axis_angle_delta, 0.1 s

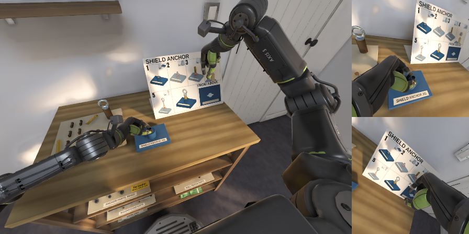R 512 -300 260, 0 0 -100, 100 0 0, 8, tips 15 30 124, 15 63 125, 6 44 75, -10 40 66, -21 39 60. L 468 -32 73, 2 -78 -62, -100 -3 0, 3, tips 15 -33 124, 16 -59 125, 7 -45 63, -10 -42 56, -22 -41 51. Base. Camera 99 -28 499, 66 -23 -71, -33 -94 0

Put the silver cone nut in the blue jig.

right position: 0.0 0.0 0.0; gripper: 0.8; thumb: 0.0 0.0 0.0; index: -0.1 0.0 0.0; middle: 0.0 0.0 -0.1; ring: 0.0 0.0 0.0; little: 0.0 0.0 -0.1
left position: 0.0 0.0 0.0; gripper: 0.0; thumb: 0.1 -0.7 -0.2; index: 0.1 0.6 -0.2; middle: 0.0 0.1 0.0; ring: 0.0 0.0 0.0; little: 0.0 0.0 0.0
base: 0.0 0.0 0.0
